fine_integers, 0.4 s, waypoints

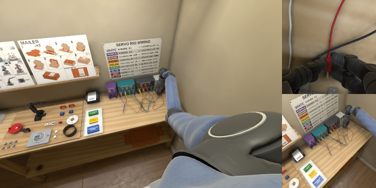R 792 -735 22, 1 0 -100, 21 98 0, 7, tips 0 -16 176, 15 13 178, -15 13 178. Base. Head -34 45. Camera 124 -53 943, 59 -39 -71, -55 -83 0
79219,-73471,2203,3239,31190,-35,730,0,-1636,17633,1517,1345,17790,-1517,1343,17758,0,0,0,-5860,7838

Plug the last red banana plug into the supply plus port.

79309,-73204,3521,3366,31200,43,0,0,-27,17054,1517,147,17364,-1517,246,17360,-4,2,-1,-5837,7837
